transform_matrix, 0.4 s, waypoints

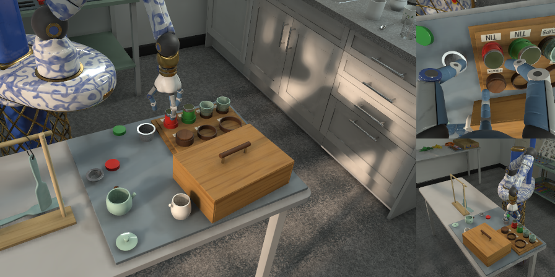R 424 113 124, 0 0 -100, 96 28 0, 79, tips 0 -48 147, 41 24 147, -40 24 147. Base. Camera 997 -916 979, -28 71 -64, 91 42 6
matrix: -0.285 0.959 0.000 0.424 0.959 0.285 0.001 0.113 0.001 0.000 -1.000 0.124; gripper: 0.079; thumb: 0.000 -0.048 0.147; index: 0.041 0.024 0.147; middle: -0.040 0.024 0.147
base: 0.000 0.000 0.000

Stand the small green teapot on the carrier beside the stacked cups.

matrix: 0.132 0.991 0.002 0.437 0.991 -0.132 0.003 0.006 0.004 0.002 -1.000 0.127; gripper: 0.088; thumb: 0.000 -0.052 0.147; index: 0.046 0.026 0.147; middle: -0.045 0.026 0.147
